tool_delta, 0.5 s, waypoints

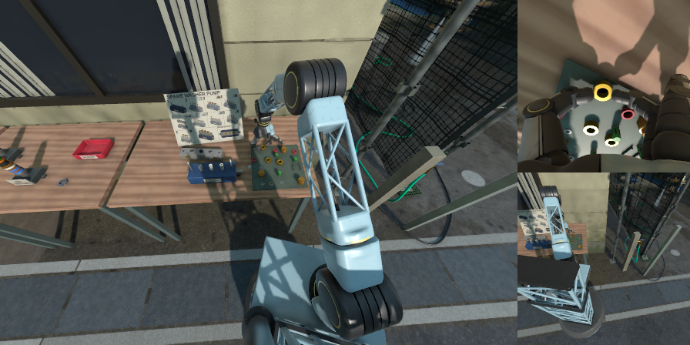R 27 786 748, 0 100 -1, 88 0 47, 27, tips 0 -28 158, 30 114 166, 0 23 160, -30 118 162. Base. Camera 1626, 0 82 57, 100 0 0

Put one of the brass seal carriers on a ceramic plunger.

R498481478500500498485t500510495i500495503m500484492r500485510
